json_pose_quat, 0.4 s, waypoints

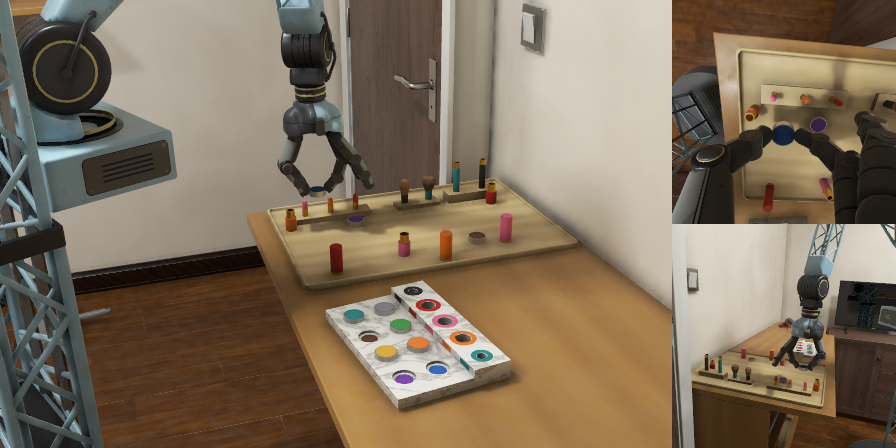R 539 5 102, 2 -1 -100, 93 -38 2, 28, tips 0 -28 175, 30 100 175, 0 24 177, -30 99 175. Camera -374 -1220 690, 56 72 -41, 78 -63 -4
{"arm": {"position": [0.539, 0.005, 0.102], "rotation": [0.009, 0.830, 0.558, 0.006], "gripper": 0.028, "thumb": [0.000, -0.028, 0.175], "index": [0.030, 0.100, 0.175], "middle": [0.000, 0.024, 0.177], "ring": [-0.030, 0.099, 0.175]}}

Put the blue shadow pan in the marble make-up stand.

{"arm": {"position": [0.502, -0.098, 0.107], "rotation": [0.010, 0.879, 0.477, 0.008], "gripper": 0.013, "thumb": [0.000, -0.018, 0.172], "index": [0.030, 0.099, 0.175], "middle": [0.000, 0.011, 0.173]}}
